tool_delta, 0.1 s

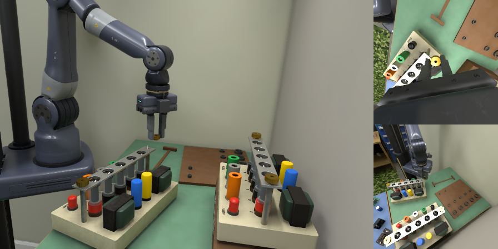R -72 275 791, 1 100 1, 81 -1 58, 25. Base. Camera 1255, 2 29 96, 100 -7 0

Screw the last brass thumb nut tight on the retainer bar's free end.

R494473499501500484495 B500500500
